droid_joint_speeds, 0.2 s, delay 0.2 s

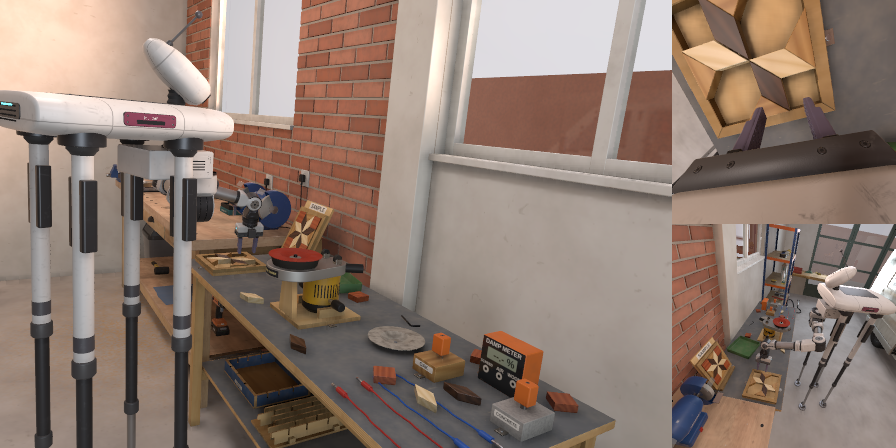R joints -80 96 103 100 98 76 -94, 693 311 91, 7 19 -98, 95 -31 1, 53. Torso joints 684. Base. Camera -621 -1395 646, 72 66 -19, 68 -72 9

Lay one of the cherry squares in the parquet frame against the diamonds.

[0.36, 0.07, -0.11, 0.27, 0.00, 0.03, 0.08, 0.26, 0.000, 0.000, 0.000, 0.00]
